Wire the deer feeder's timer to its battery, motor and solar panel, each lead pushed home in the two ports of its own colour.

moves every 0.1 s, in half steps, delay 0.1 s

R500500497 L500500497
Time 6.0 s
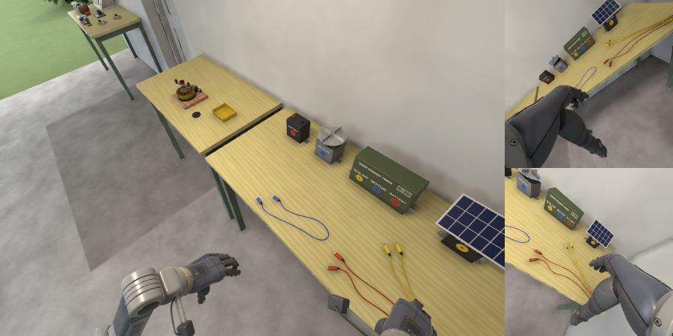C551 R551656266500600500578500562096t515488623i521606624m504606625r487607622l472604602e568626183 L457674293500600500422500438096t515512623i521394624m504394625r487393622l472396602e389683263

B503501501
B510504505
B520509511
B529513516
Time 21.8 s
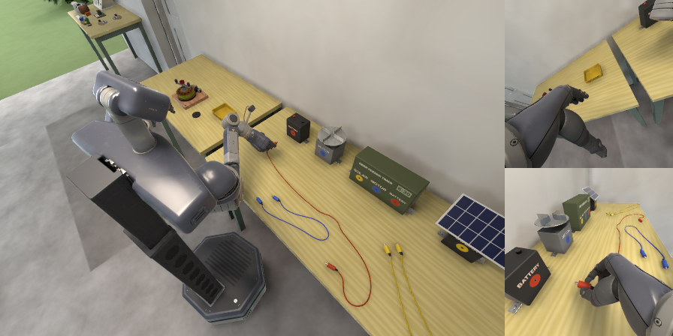C551 R499713461550579536559500419003t517535625i516560625m507545563r489543556l478542551e454708395 L371674482500600500439500421096t515512623i521394624m504394625r487393622l472396602e313683437

hold
hold
hold
hold
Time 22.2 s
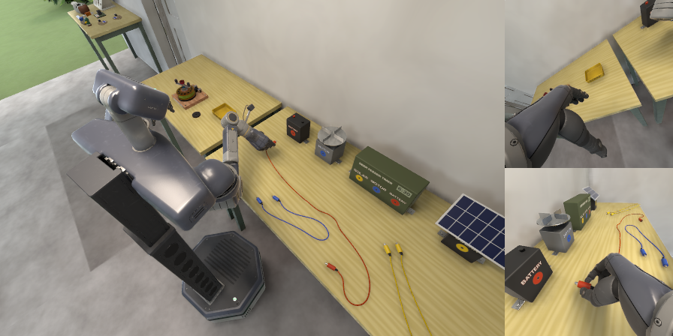C551 R499713462550579536559500419003t517535625i516560625m507545563r489543556l478542551e453708396 L371674483500600500439500421096t515512623i521394624m504394625r487393622l472396602e312683438

hold
hold
hold
R516506508e496494508
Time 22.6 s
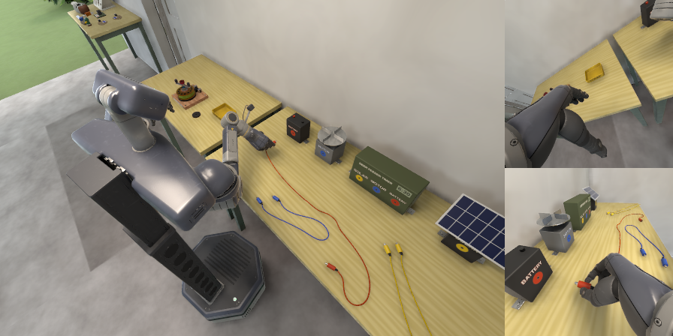C551 R498713462550579536559500419003t517535625i516560625m507545563r489543556l478542551e453708397 L370674484500600500439500421096t515512623i521394624m504394625r487393622l472396602e312683438

R533512523e494488515
R548516536500498500500e505480524
R558520543t500509498i502490497
R560518542500498503500
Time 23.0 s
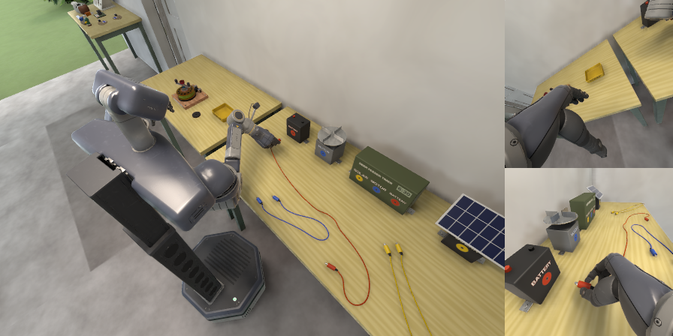C551 R506715468550579536559500419003t517535625i516560625m507545563r489543556l478542551e453706400 L370674484500600500439500421096t515512623i521394624m504394625r487393622l472396602e312683438

R555514539t500511496i502488496
R543510530t501513495i502487495
R529506521t502515495i502485495
R514502509t502512496i502487496
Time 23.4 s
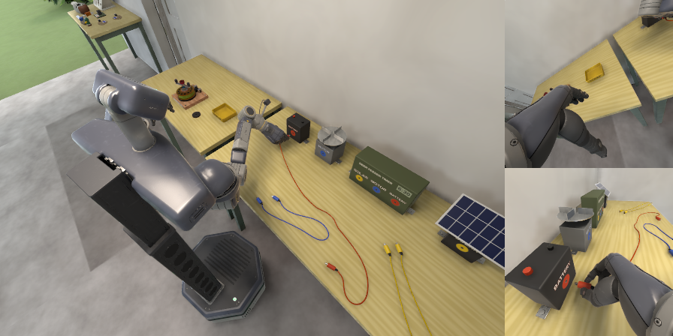C551 R517718476548580536560500420002t516535624i516559625m507545563r489543556l478542551e458699406 L370674484500600500439500421096t515512623i521394624m504394625r487393622l472396602e312683438

Rt502508498i501492498
Rt501508498i501492497
hold
hold
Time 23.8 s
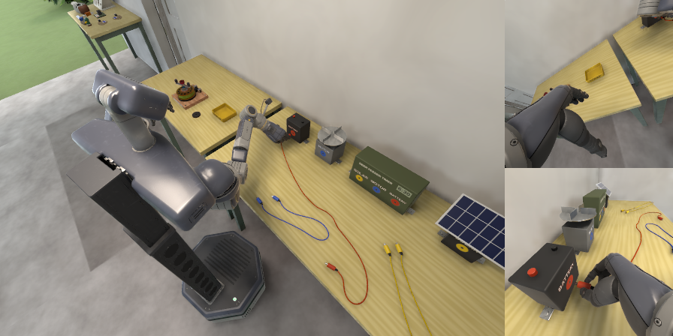C551 R518718477548580537560500420003t517534625i516559625m507545563r489543556l478542551e459698407 L370674484500600500439500421096t515512623i521394624m504394625r487393622l472396602e312683438

R508502504t501510497i501491497
R517502509
R517502509t501511497
R512502506
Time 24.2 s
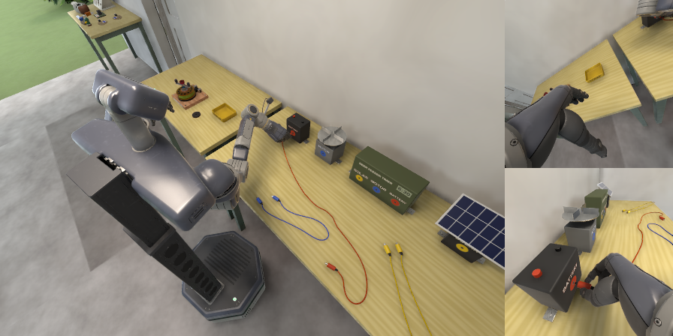C551 R520718479548580537560500420003t516535625i516559625m507545563r489543556l478542551e460697409 L370674484500600500439500421096t515512623i521394624m504394625r487393622l472396602e312683438

R507500502
Rt503512496i502488496
Rt503514495i502485495
R503502500t504517494i503483494
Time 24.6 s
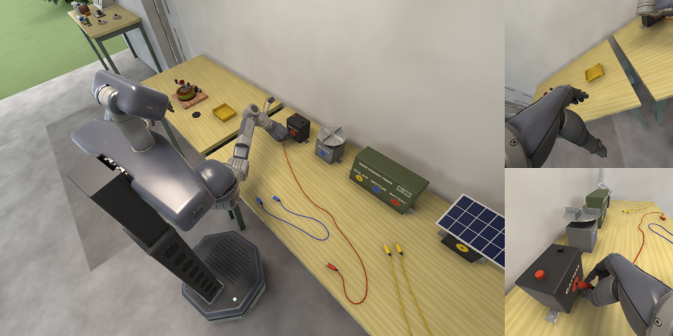C551 R521718479548580536560500420002t515535625i516560625m507545563r489543556l478542551e461695409 L370674483500600500439500421096t515512623i521394624m504394625r487393622l472396602e312683438

Rt504520492i503480492
R504502502t504522492i504478491
R505502504
hold
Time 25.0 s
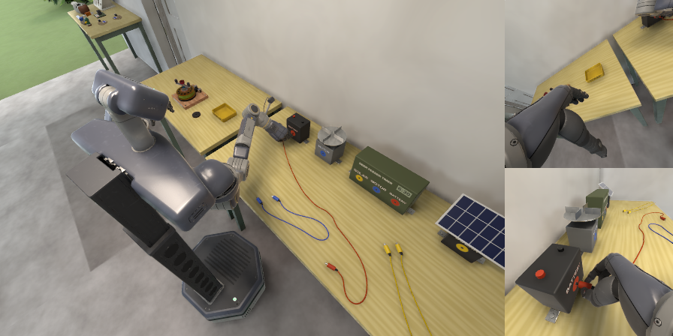C551 R521718480548580536560500420001t515536624i516559625m507545563r489543556l478542551e461695410 L370674483500600500439500421096t515512623i521394624m504394625r487393622l472396602e312683438

Rt505521492
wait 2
R508502507500502497500t505526489i505474488
R510502510500504497500t506527488i506473487
R511500511502506499500i506472487
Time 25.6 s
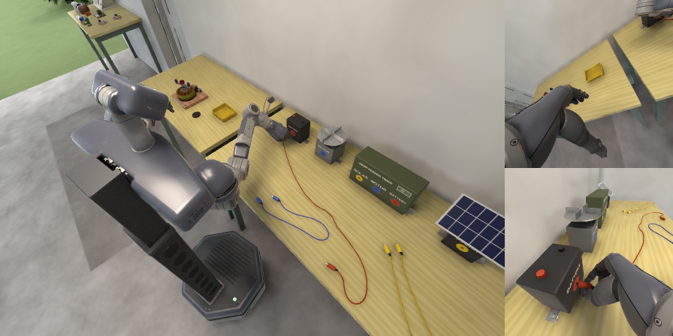C551 R521718480549580536559500419001t515536624i516559625m507545563r489543556l478542551e462694410 L370674483500600500439500421096t515512623i521394624m504394625r487393622l472396602e312683438

R513500513503506500500t506527488
hold
hold
Rt504527487
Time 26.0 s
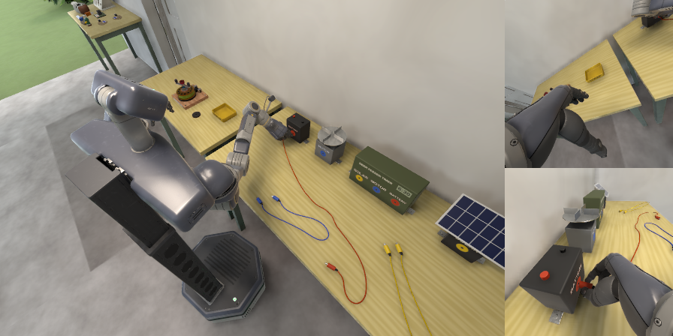C551 R522718481550579534556500417001t515537624i516560625m507545563r489543556l478542551e462691413 L370674483500600500439500421096t515512623i521394624m504394625r487393622l472396602e312683438

hold
hold
R512502509
R511500511502496499500
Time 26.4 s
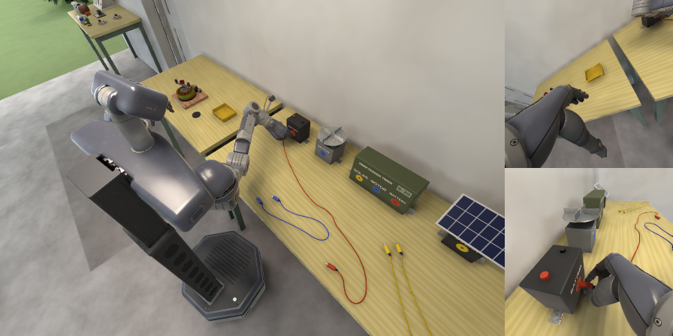C551 R522718481550579534556500417000t514538623i515560625m507545563r489543556l478542551e462691413 L370674483500600500439500421096t515512623i521394624m504394625r487393622l472396602e312683438

R511498511502494499500
R511498511502494499500
hold
hold
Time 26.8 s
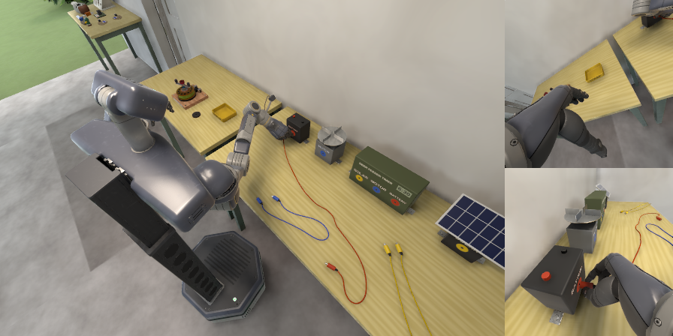C551 R522717481550580534557499418000t512538623i515561625m507545563r489543556l478542551e463691413 L370674483500600500439500421096t515512623i521394624m504394625r487393622l472396602e312683438

R513502513
R514502515
R512500516
R509498516
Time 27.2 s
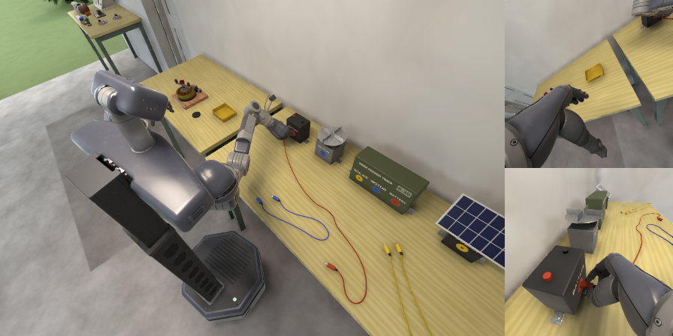C551 R523718482550580534557499418000t512539623i515561626m507545563r489543556l478542551e463690413 L370674483500600500439500421096t515512623i521394624m504394625r487393622l472396602e312683438

hold
hold
R506500508
R503500500
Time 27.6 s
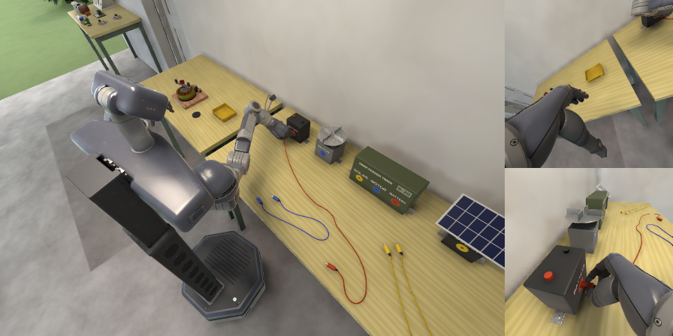C551 R523718482550580534557499418000t512539623i515562626m507545563r489543556l478542551e463690413 L370674483500600500439500421096t515512623i521394624m504394625r487393622l472396602e312683438

R499500496
R497500492
R495500494
Rt503523490i505475489
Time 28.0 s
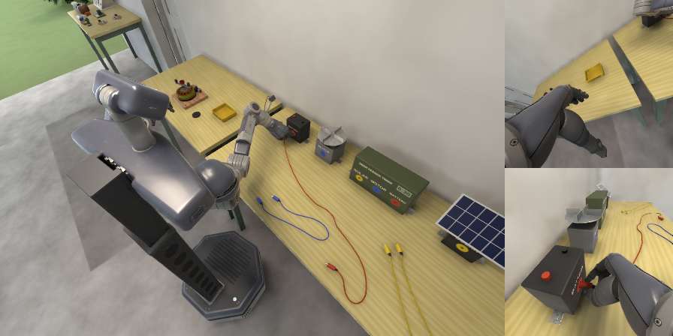C551 R523718481550579535558500418000t514538623i515561626m507545563r489543556l478542551e462693412 L370674484500600500439500421096t515512623i521394624m504394625r487393622l472396602e312683438

Rt502525489i505473488
Rt502527488i505472487
R498500497t502521491i504478491
R499500498t500507498i500492498
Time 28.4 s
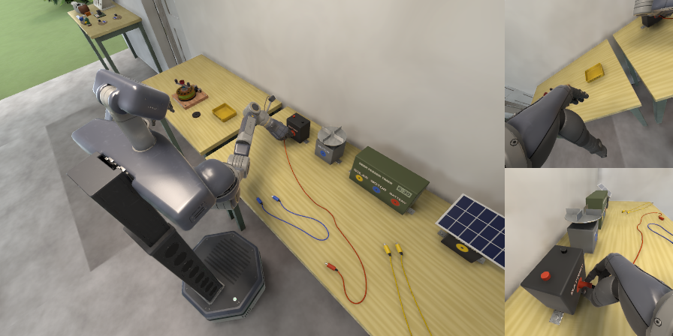C551 R522718481550579535558500419000t515538623i516560626m507545563r489543556l478542551e462693411 L370674484500600500439500421096t515512623i521394624m504394625r487393622l472396602e312683438

R500500500t500499500i499501500
Rt500498500i500502500
Rt500497499i500503499
Rt500496499i500503499
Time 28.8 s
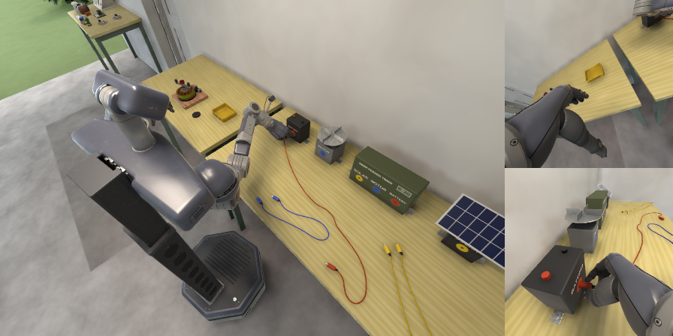C551 R522718481550579535558500419003t515536624i515563626m507545563r489543556l478542551e462693412 L370674484500600500439500421096t515512623i521394624m504394625r487393622l472396602e312683438

R500500497t500491500i499506499m500498503r500499504l501498503
Ri500504500m500497505l500499503
R496492491i500502500m500499509r500498507l501498506
R485472477500496500500t500497501l500499504
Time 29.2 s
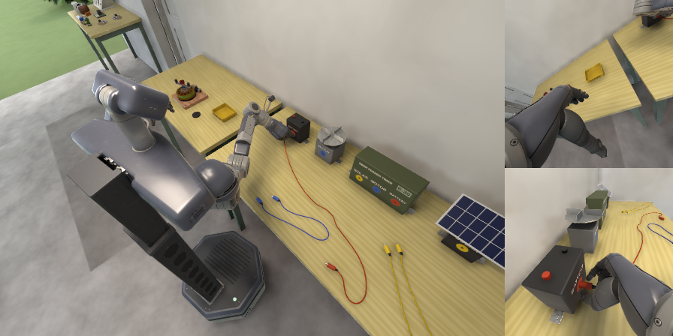C551 R522718481550579535558500419012t515529623i515569625m507543565r490542559l478541553e462693411 L370674484500600500439500421096t515512623i521394624m504394625r487393622l472396602e312683438

R483462458500488500500i500499500m500500503r500500504
R497470440500478500500m500500502r500500502l500500502
R512482427500468500500m500500502r500500502
R527490417500460500500l501500502
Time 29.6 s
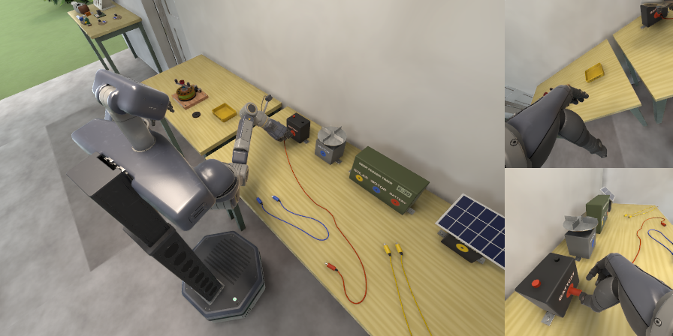C551 R520711473546579540566500425015t514526624i515568625m507543572r490541564l478540557e460702404 L370674484500600500439500421096t515512623i521394624m504394625r487393622l472396602e312683438

R539498407500454500500r500500502
R548504398500450500500m499501501
R549506397500448500500
R549506397502446499500
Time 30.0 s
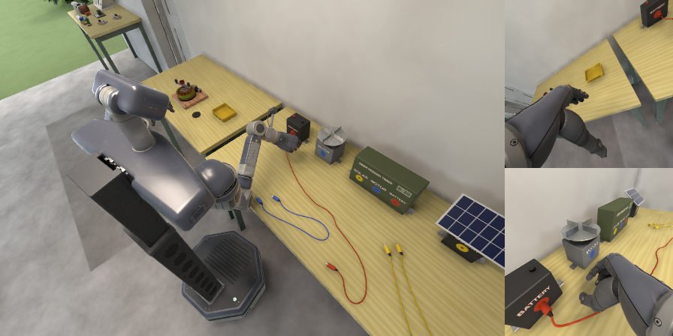C551 R527710454529580553587500451015t514526624i515568625m507543574r490541566l479540559e462717382 L370674484500600500439500421096t515512623i521394624m504394625r487393622l472396602e312683438

R549506397502446499500
R548504398500448500500
R547506401500448500500
R549508402500446500500
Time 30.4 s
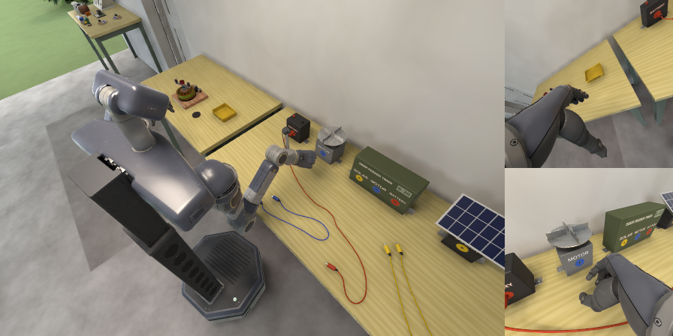C551 R537712432506580560599501489015t514526624i515568625m506544574r490541566l479540559e463723364 L370674483500600500439500421096t515512623i521394624m504394625r487393622l472396602e312683438

R549506402500446500500
R548506405502446499500
R548506405502444499500
R547506404500444500500
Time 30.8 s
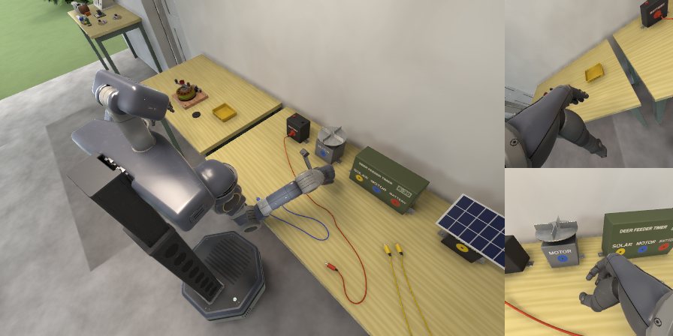C551 R547713410482579558596501529015t514526624i515568625m506544574r490541566l479540559e471721366 L370674483500600500439500421096t515512623i521394624m504394625r487393622l472396602e312683438

R549506402500446500500
R545506410502450499500
R537504424500458497500
R533504434499464498500e566468429
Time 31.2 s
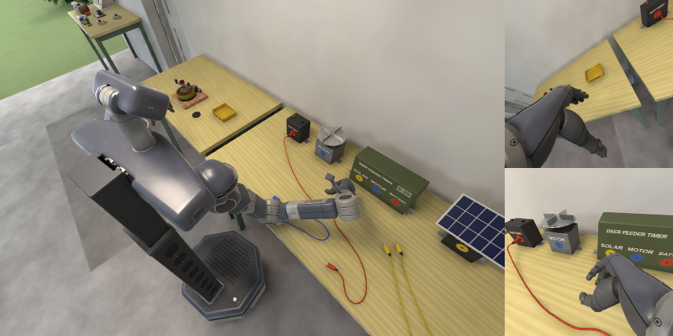C551 R557714389460579547577500564015t514526624i515568625m506544574r490541566l479540559e495712366 L370674483500600500439500421096t515512623i521394624m504394625r487393622l472396602e312683438

R533506434499462498500e559468389
R537510424500458500500e559452377
R538508421498460501500e560434391
R530508431498466501500e552428420
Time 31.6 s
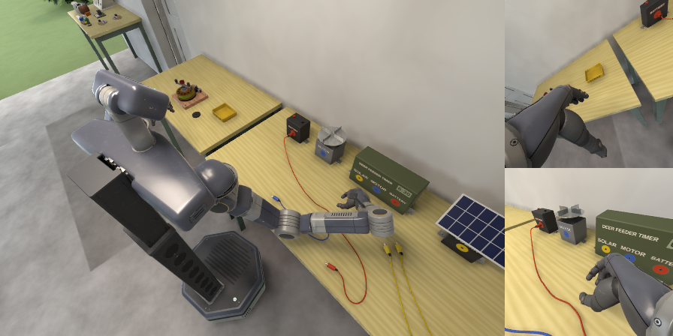C551 R564715374448579533553499585015t514526624i515568625m506544574r490541566l479540559e510703346 L370674483500600500439500421096t515512623i521394624m504394625r487393622l472396602e312683438

R521508451500476500500e538440451
R509504476500488500500
hold
hold
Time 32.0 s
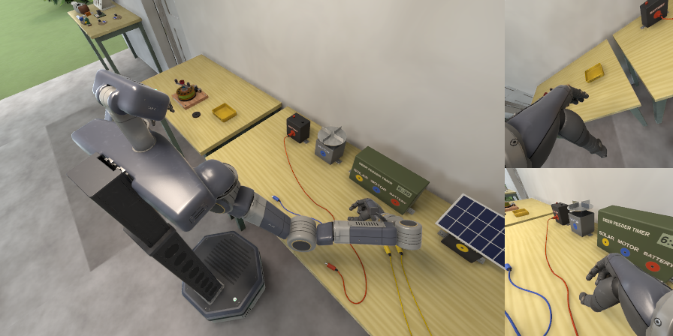C551 R569715362442579522536500593015t514526624i515568625m506544574r490541566l479540559e518691333 L371674483500600500439500421096t515512623i521394624m504394625r487393622l472396602e312683438

hold
hold
hold
R498504501
hold
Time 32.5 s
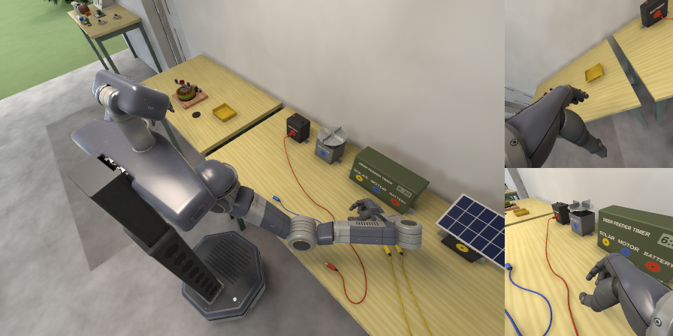C551 R569715362442579522536500593015t514526624i515568625m506544574r490541566l479540559e518691334 L371674483500600500439500421096t515512623i521394624m504394625r487393622l472396602e312683438

hold
hold
B499500497
B494500485
R499500498 B487500468
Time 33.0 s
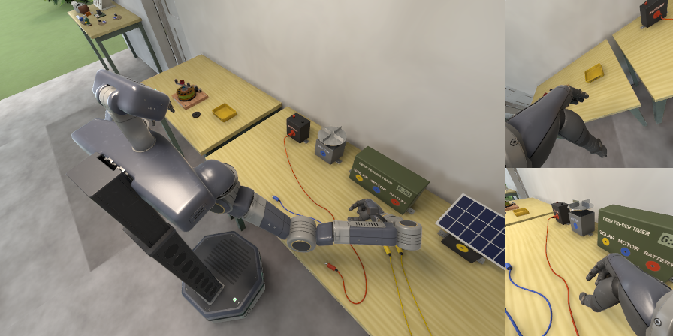C551 R569716361443579522537501593015t514526624i515568625m506544574r490541566l479540559e518692333 L371674484500600500438500421096t515512623i521394624m504394625r487393622l472396602e312683438

B481500452
B478500443
B477500442
B480500449
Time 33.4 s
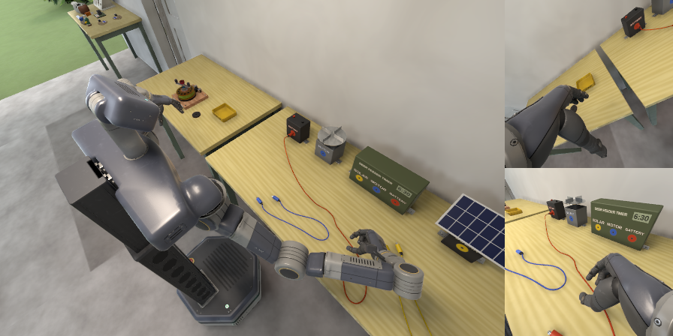C551 R560715329447579531550500586015t514526624i515568625m506544574r490541566l479540559e508692313 L384674480500600500427500431096t515512623i521394624m504394625r487393622l472396602e318683444

B485500462
B493500479
hold
hold
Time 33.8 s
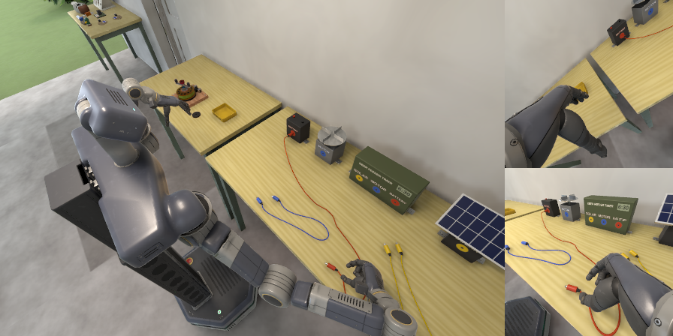C551 R552715310450579536559500581015t514526624i515568625m506544574r490541566l479540559e496692296 L391674477500600500421500439096t515512623i521394624m504394625r487393622l472396602e324683449

hold
hold
hold
hold
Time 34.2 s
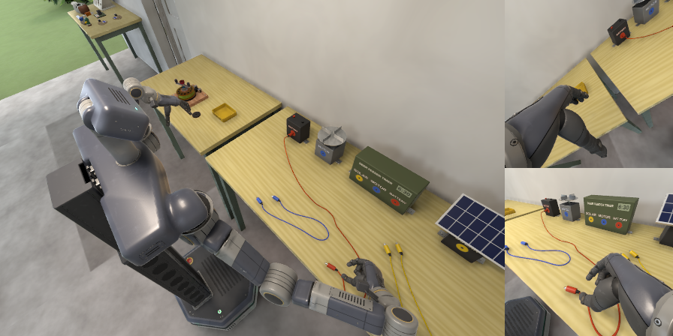C551 R553716311450579536558500581015t514526624i515568625m506544574r490541566l479540559e496692296 L392674478500600500421500439096t515512623i521394624m504394625r487393622l472396602e324683449

hold
R483518512
R467536523
R466546524
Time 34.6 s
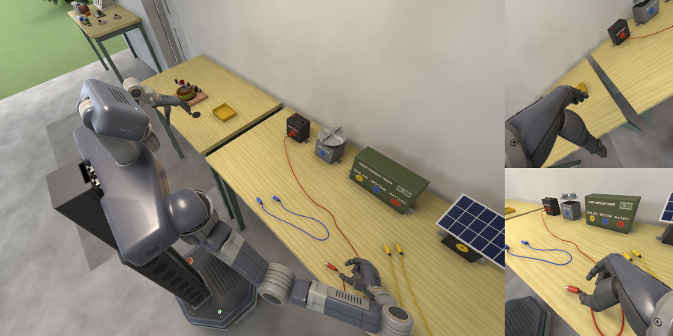C551 R551718313450579536558501581015t514526624i515568625m506544574r490541566l479540559e495694297 L392674478500600500421500439096t515512623i521394624m504394625r487393622l472396602e324683449

R471546521
R479542514
R488532506
R496516502
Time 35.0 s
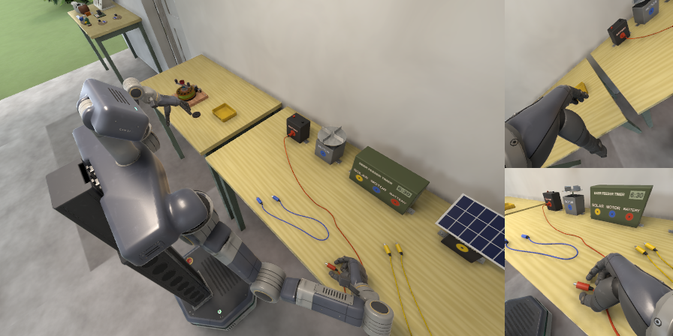C551 R545727316450579536558500581015t514526624i515568625m506544574r490541566l479540559e488702300 L392674478500600500421500439096t515512623i521394624m504394625r487393622l472396602e324683449

hold
hold
R497504500t500505500i500496500
R496504502
Ri500496500
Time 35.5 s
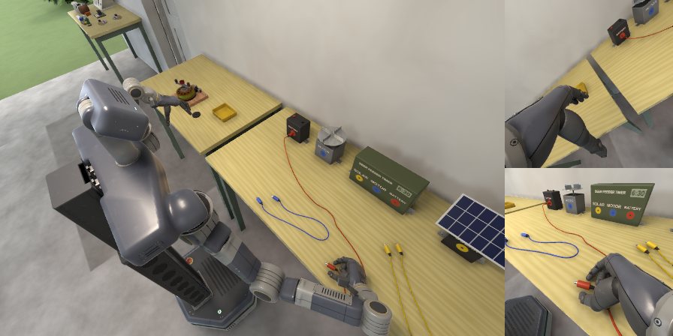C551 R545728317450579535558501581013t516527624i515567625m506544574r490541566l479540559e488703300 L392674478500600500421500439096t515512623i521394624m504394625r487393622l472396602e324683449

Rt499504500i500496500
Rt499504500i500496500
Rt499504500i500495500
Rt499505500i500495500
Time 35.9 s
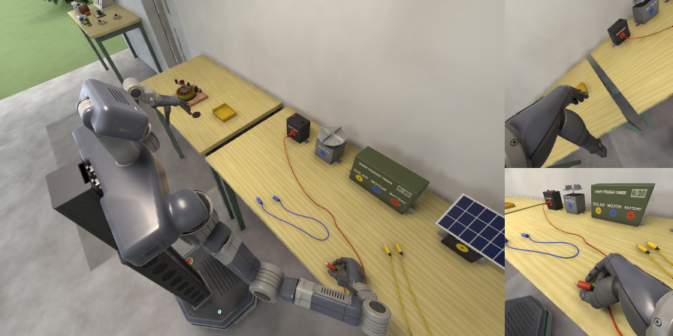C551 R545728317450579536558500581007t516532625i516563625m506544574r490541566l479540559e487703301 L391674478500600500421500439096t515512623i521394624m504394625r487393622l472396602e324683449

Rt498505500i500495500
Rt499501499i500498499
Rt499508497i501492497m500500499r500500499
R500502500t500515495i502486495m500500497r500500497l500500498
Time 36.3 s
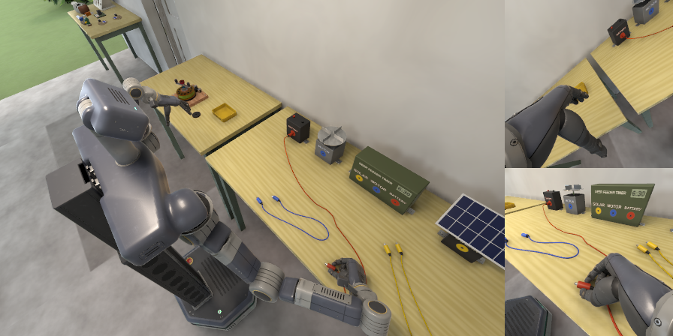C551 R545728317450579536558500581004t516533625i516560626m506544574r490541566l479540559e487703301 L391674478500600500421500439096t515512623i521394624m504394625r487393622l472396602e324683449

R503484502500502500500t501520493i503482493e501496493
R509464507500506500500t500516494i502486495m500500497r500500497l501500497e500494487
R519452515500522500500t501510497i502491497m500500497r500500497e495500491
R530450523501538498500t500507498i501493498m500500497l501501498
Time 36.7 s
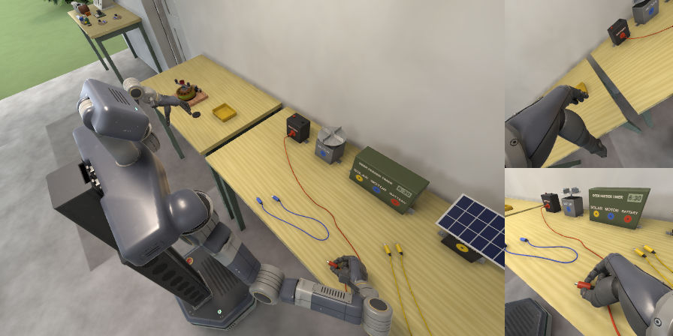C551 R546723318451579538562501579002t516535624i516559625m506544571r490540563l479540557e487703299 L392674478500600500421500439096t515512623i521394624m504394625r487393622l472396602e324683449

R540464534501548498500t501508498m500500497r500500497l500501498
R550482544500556500500m500500497l500500498
R554494547500558500500t501509497i501492497m500500497r500501497l500500498
R556500549500558500500m500500497r500501497l500501498
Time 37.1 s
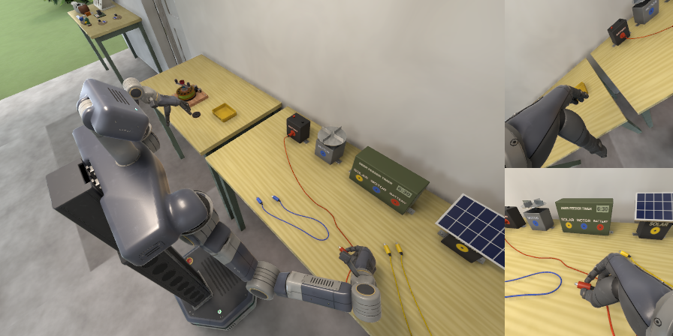C551 R557716327469579553587500550003t516534624i516559625m506544567r490540560l479540554e484707303 L392674478500600500421500439096t515512623i521394624m504394625r487393622l472396602e324683449

R556502549500558500500t501511497i502490497m500500497l500501498
R556504549500558500500t501513496i502488496m500500497r500501498l500501498
R555504550500558500500t501515495i502486495m500501498
R556504551498558499500t502516494i502484494r500501499
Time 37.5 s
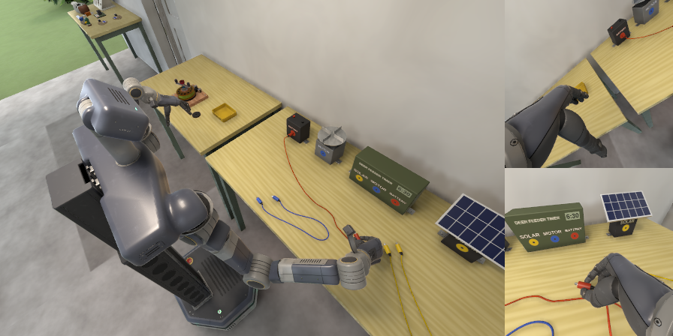C551 R571716338495579561600501508002t516535624i516559625m506545564r490542557l478541551e480712311 L392674478500600500421500439096t515512623i521394624m504394625r487393622l472396602e324683449

R556506551498558499500t502518493i503483493r500501499
R555506553500558500500
R557504554500558500500t502517494
R557504554498558499500
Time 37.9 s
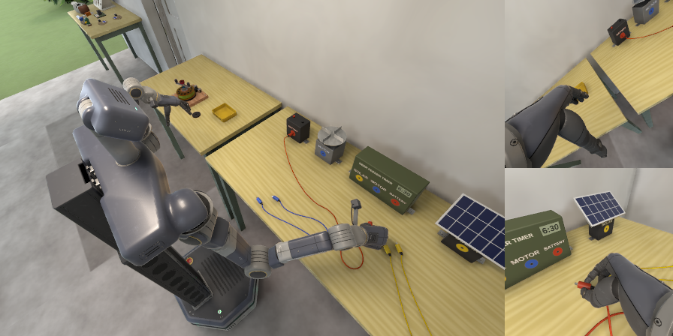C551 R584716350521579557594501465002t516535624i516559625m506545563r490543556l478542551e479714320 L392674478500600500421500439096t515512623i521394624m504394625r487393622l472396602e324683449

R557506554498558499500
R558508553498556499500
R552508548500550500500
R544508542500540500500
